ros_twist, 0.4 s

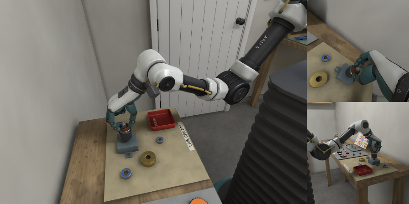R 566 -307 100, 3 -1 -100, 96 -27 3, 25, tips 14 27 124, 24 67 125, 6 67 126, -10 41 61, -21 40 55. Base. Camera 659 123 492, -35 -73 -58, -88 47 -5

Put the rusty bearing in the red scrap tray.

twist: {linear: {x: 0.001, y: 0.000, z: 0.007}, angular: {x: 0.00, y: 0.00, z: 0.00}}
gripper: {position: 0.010}
thumb: {thumb_x: 0.005, thumb_y: 0.019, thumb_z: -0.011}
index: {index_x: -0.002, index_y: -0.010, index_z: -0.004}
middle: {middle_x: -0.001, middle_y: -0.008, middle_z: -0.007}
ring: {ring_x: -0.002, ring_y: 0.002, ring_z: -0.005}
little: {little_x: -0.001, little_y: -0.001, little_z: -0.002}
cmd_vel: {linear: {x: 0.000, y: 0.000}, angular: {z: 0.000}}
